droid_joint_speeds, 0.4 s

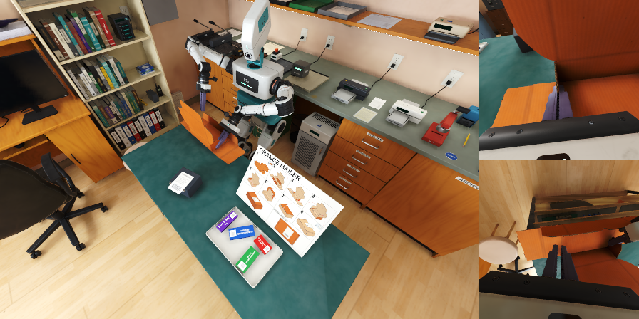R joints 132 44 -113 122 -80 65 -90, 450 -123 110, 39 18 -90, 20 94 27, 9. L joints 111 35 -123 123 -145 68 107, 561 137 20, 80 -2 -59, -2 -100 0, 2. Torso joints 258. Base. Camera 1071 855 920, -45 -46 -77, -70 72 -2

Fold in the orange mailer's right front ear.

[-0.10, 0.42, -0.11, 0.16, 0.22, -0.13, -0.10, 1.00, 0.00, 0.00, 0.00, 0.00, 0.00, 0.00, 0.00, 1.00, -0.001, 0.000, 0.000, 0.000]
